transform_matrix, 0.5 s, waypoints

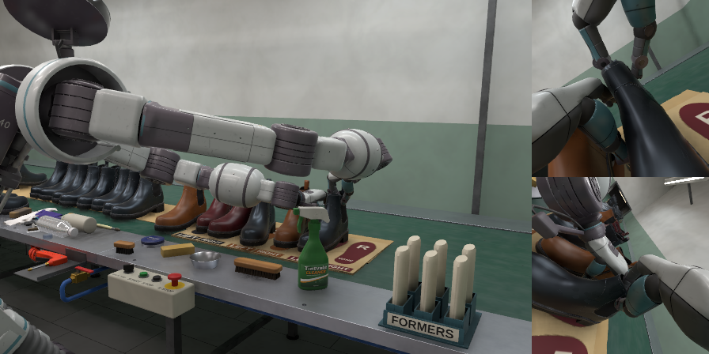R 953 -302 906, 38 23 -89, -2 97 24, 1, tips 21 51 152, 29 69 153, 6 76 154. L 955 -222 823, 55 5 -83, -82 -16 -55, 119, tips 21 14 152, 30 -128 154, 6 -131 154. Base. Camera -404 -1236 1253, 71 68 -16, 69 -72 1
right matrix: -0.923 -0.018 0.385 0.953 0.075 0.971 0.226 -0.302 -0.378 0.238 -0.895 0.906; gripper: 0.001; thumb: 0.021 0.051 0.152; index: 0.029 0.069 0.153; middle: 0.006 0.076 0.154
left matrix: 0.162 -0.820 0.549 0.955 -0.986 -0.158 0.054 -0.222 0.043 -0.550 -0.834 0.823; gripper: 0.119; thumb: 0.021 0.014 0.152; index: 0.030 -0.128 0.154; middle: 0.006 -0.131 0.154
base: 0.000 0.000 0.000

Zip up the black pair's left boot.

right matrix: -0.923 -0.016 0.383 0.952 0.078 0.970 0.229 -0.301 -0.376 0.242 -0.895 0.899; gripper: 0.000; thumb: 0.026 0.080 0.139; index: 0.029 0.055 0.147; middle: 0.007 0.065 0.150
left matrix: 0.150 -0.821 0.551 0.980 -0.987 -0.154 0.038 -0.228 0.054 -0.550 -0.834 0.820; thumb: 0.022 0.014 0.152; index: 0.030 -0.130 0.154
